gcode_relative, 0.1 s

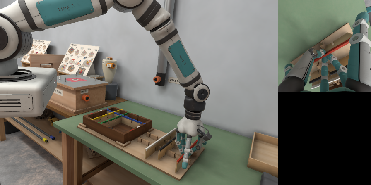R 664 -26 58, 0 0 -100, -59 80 0, 2, tips 0 -9 146, 108 -35 134, 6 8 147, -6 8 147, -109 -36 133. Camera 257 -583 456, 31 92 -25, 95 -29 8

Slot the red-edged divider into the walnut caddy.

G91 G1 X0.3 Y-0.1 Z7.5 A0.0 B0.0 C0.0 S17.6
M100 (thumb) 0.0 1.0 1.2
M100 (index) -2.4 0.5 1.0
M100 (little) 2.2 0.3 2.1
